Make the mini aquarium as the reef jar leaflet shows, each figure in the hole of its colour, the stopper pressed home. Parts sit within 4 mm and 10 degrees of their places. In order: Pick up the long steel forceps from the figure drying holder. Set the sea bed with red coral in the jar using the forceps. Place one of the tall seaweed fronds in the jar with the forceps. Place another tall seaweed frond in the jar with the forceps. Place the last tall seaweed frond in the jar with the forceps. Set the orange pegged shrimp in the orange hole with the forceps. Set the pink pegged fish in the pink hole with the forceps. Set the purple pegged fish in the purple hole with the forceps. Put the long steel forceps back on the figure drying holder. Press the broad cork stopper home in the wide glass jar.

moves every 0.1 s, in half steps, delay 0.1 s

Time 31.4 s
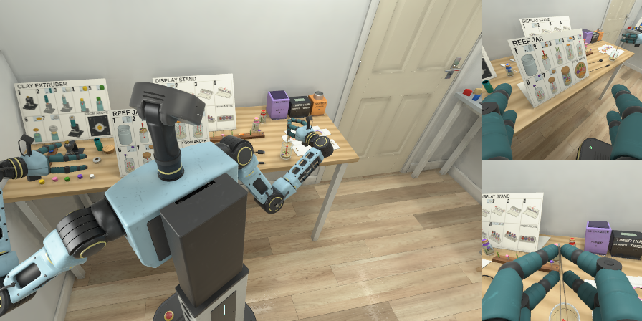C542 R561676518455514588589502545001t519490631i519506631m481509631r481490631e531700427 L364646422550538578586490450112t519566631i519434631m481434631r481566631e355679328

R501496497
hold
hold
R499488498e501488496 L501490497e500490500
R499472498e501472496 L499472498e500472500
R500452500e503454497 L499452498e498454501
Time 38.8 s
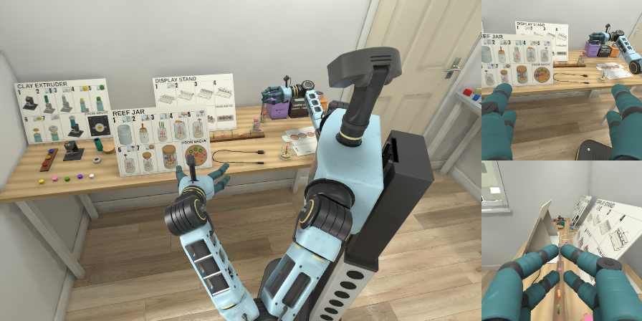C542 R530668563403511477477503597001t519490631i519506631m481509631r481490631e599679503 L475631391504538592600490500112t519566631i519434631m481434631r481566631e515664305

R433560467500474500500
R464558477502484500500
R484544489
hold
hold
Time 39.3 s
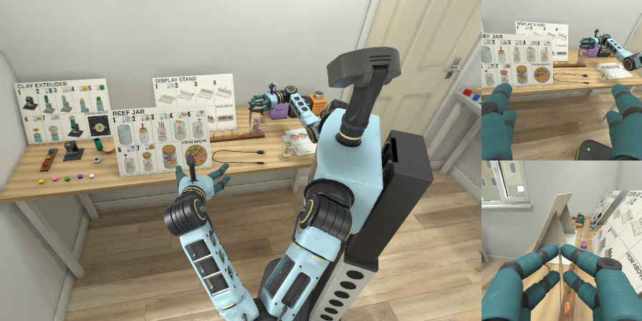C542 R517678557409511461461503592001t519490631i519506631m481509631r481490631e591676507 L475631391504538592600490500112t519566631i519434631m481434631r481566631e515664305

R500502498500500498500
hold
hold
R509506496498500500500
R513516494498500502500
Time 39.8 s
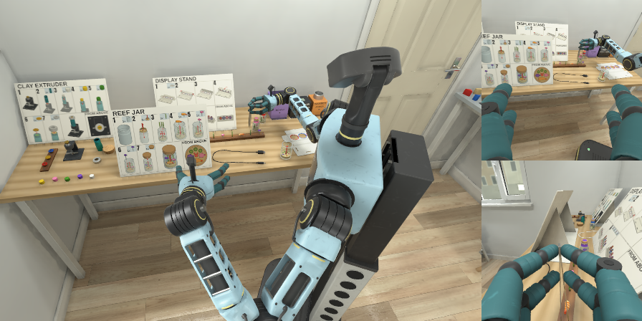C542 R516680557409512460460503592001t519490631i519506631m481509631r481490631e591676507 L475631391504538592600490500112t519566631i519434631m481434631r481566631e515664305

R513528494
R509534496498500502500
R505532497
R502526498
R502518498
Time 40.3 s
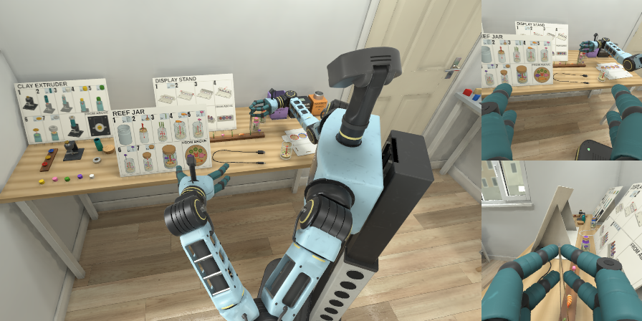C542 R518685557409510460460504592001t519490631i519506631m481509631r481490631e591677506 L475631391504538592600490500112t519566631i519434631m481434631r481566631e515664305

hold
hold
hold
hold
Rt500502499i500497498m500496498r500504498
Rt500505498i500492496m500491496r500509497
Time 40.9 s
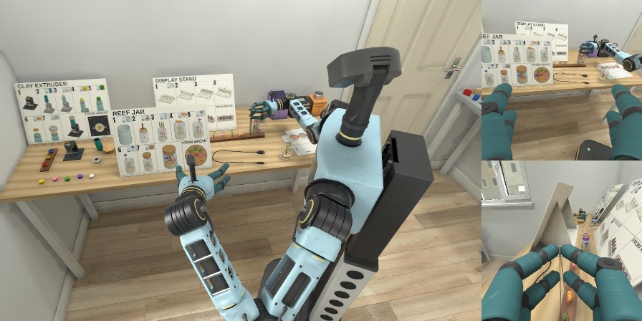C542 R518687557409511460460504592001t519490631i519506631m481509631r481490631e591677506 L475631391504538592600490500112t519566631i519434631m481434631r481566631e515664305

Rt500508497i500488494m500486494r500513495
Rr500512495
Rt500507497m500488495
hold
R500494498
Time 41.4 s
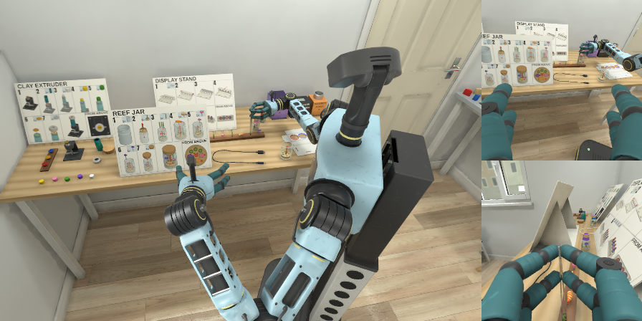C542 R518687557409511460460504592000t519491630i519505630m481507630r481492631e591677506 L475631391504538592600490500112t519566631i519434631m481434631r481566631e515664305

R500492498
R500484498
R502478498
R502470498
R502466498
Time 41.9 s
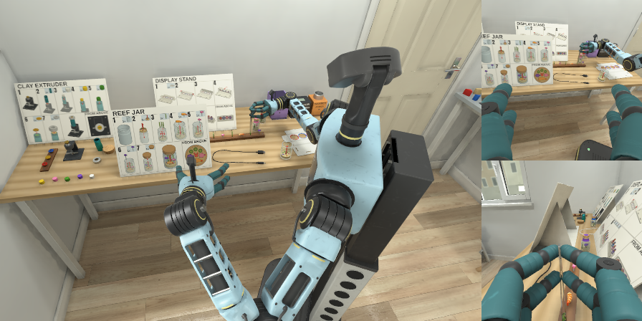C542 R518686557409511460460504592000t519491630i519505630m481507630r481492631e591677506 L475631391504538592600490500112t519566631i519434631m481434631r481566631e515664305

R500472498
R500480498
hold
hold
R502498498
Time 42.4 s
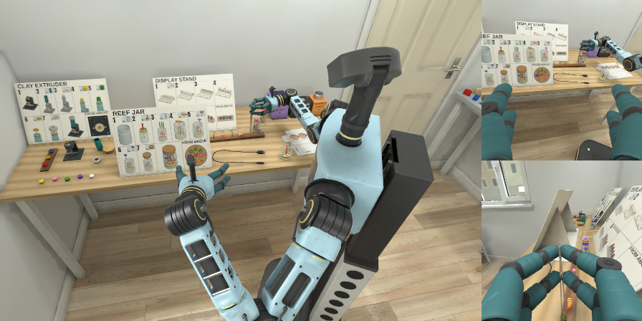C542 R518681557409511460460504592000t519491630i519505630m481507630r481492631e592677506 L475631391504538592600490500112t519566631i519434631m481434631r481566631e515664305

hold
R502496498
R505478497
R511456498
R525426497500502500500
R544406492
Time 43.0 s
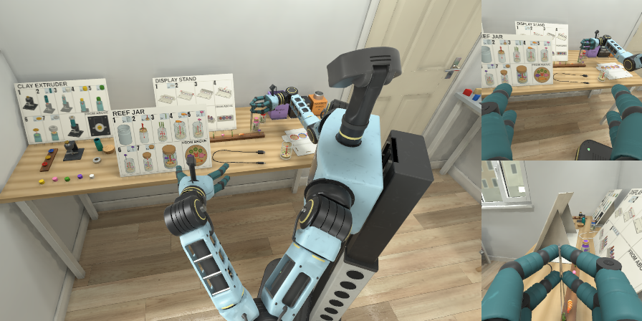C542 R519678557409511460460504592000t519491630i519505630m481507630r481492631e592677506 L475631391504538592600490500112t519566631i519434631m481434631r481566631e515664305

R565408482500504502500
R578424466500502502500
R590458444500500502500
R596486425500496502500
R600504414500494502500e577528427
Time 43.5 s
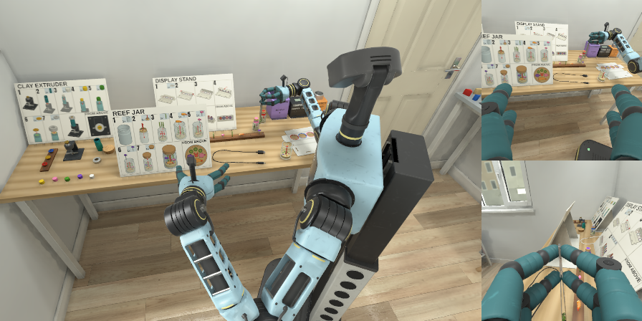C542 R531664552408511462463504593000t519491630i519505630m481507630r481492631e599679503 L475631391504538592600490500112t519566631i519434631m481434631r481566631e515664305

R603508408e596518423
R606506406500494500500e603508420
R608502407e604498416
R606502406e596492413
R599504411e590484414
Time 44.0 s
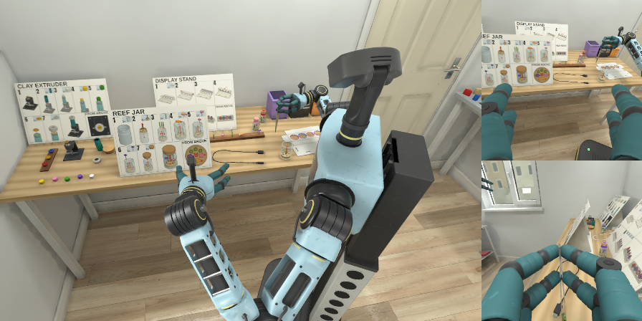C542 R550665535409511461461504592000t519491630i519505630m481507630r481492631e615683488 L475631391504538592600490500112t519566631i519434631m481434631r481566631e515664305

R576508433e570480432
R549508457500496502500e551480457
R527506479
hold
hold
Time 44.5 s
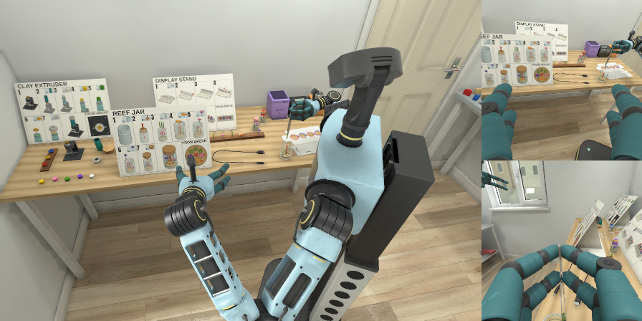C542 R562666525409511460460504591000t519491630i519505630m481507630r481492631e628680476 L475631390504538592600490500112t519566631i519434631m481434631r481566631e515664305

hold
Rr500512494
hold
R498502498
R490506488
R482516478
R480536476
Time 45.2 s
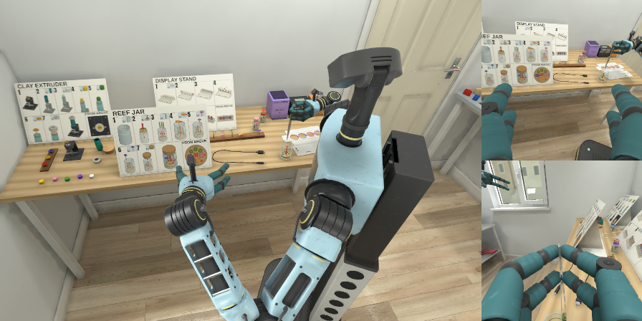C542 R562667525409510459459504591000t519491630i519505630m481507630r481492631e629680475 L475631391504538592600490500112t519566631i519434631m481434631r481566631e515664305

R487558483
R494572491
R499576496
R503568496
R503554496
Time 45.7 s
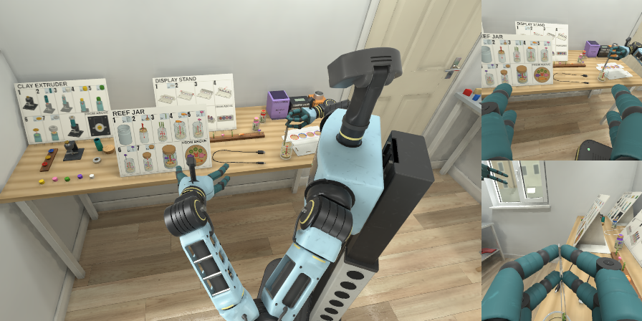C542 R559676522409510459459504591000t519491630i519505630m481507630r481492631e627682471 L475631390504538592600490500112t519566631i519434631m481434631r481566631e515664305

R503536496
R502522498
R502512500
R502506500
hold
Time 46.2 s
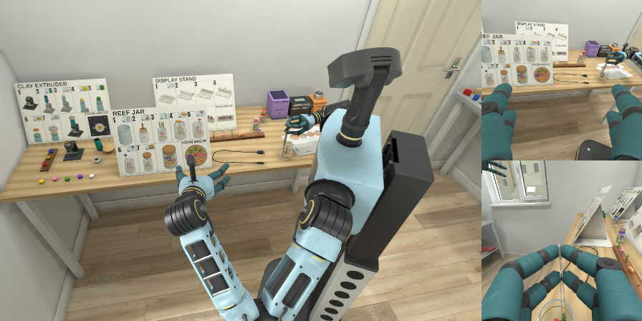C542 R559684521409510459459504591000t519491630i519505630m481507630r481492631e626683470 L475631391504538592600490500112t519566631i519434631m481434631r481566631e515664305

hold
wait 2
R502502500
hold
R500504500
R500506500
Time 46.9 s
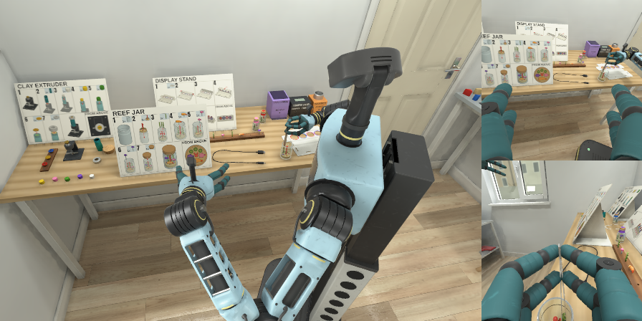C542 R559685522409510459459504591000t519491630i519505630m481507630r481492631e626683470 L475631391504538592600490500112t519566631i519434631m481434631r481566631e515664305

R500506498
R502508498
R500508498
R500510498
R500510498
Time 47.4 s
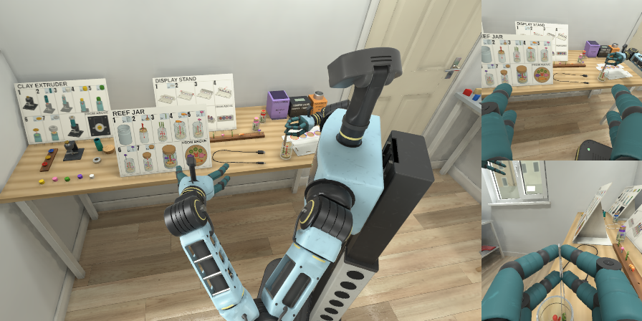C542 R559686522409510459459504591000t519491630i519505630m481507630r481492631e626683470 L475631391504538592600490500112t519566631i519434631m481434631r481566631e515664305

hold
hold
hold
R502500500i500490496m500488494
hold
hold
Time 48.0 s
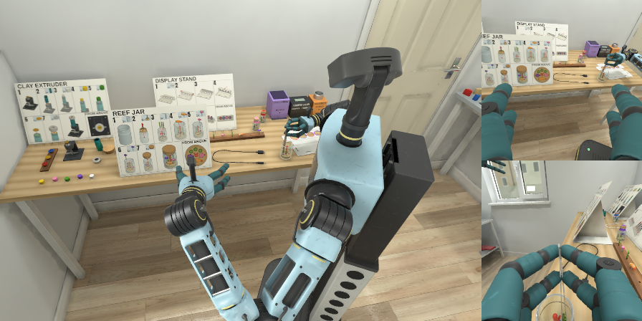C542 R559687521409510459459504591000t519491630i519505630m481507630r481492631e625683470 L475631391504538592600490500112t519566631i519434631m481434631r481566631e515664305

hold
hold
hold
R500500500
hold
hold
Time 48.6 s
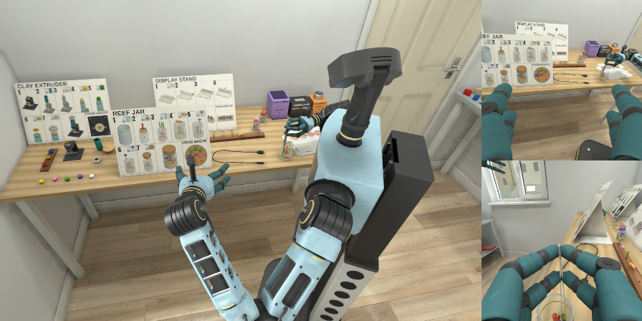C542 R559687522409510459459504591000t519491630i519505630m481507630r481492631e625683470 L475631391504538592600490500112t519566631i519434631m481434631r481566631e515664305

R502500500t500504498i500493497m500491496r500509496
Rt500503499i500496498m500493497r500507497
Rt500502500i500497499m500495498r500505498
Rt500501499i500498499m500496498r500504498
Rt500501500i500499500m500497499r500503499
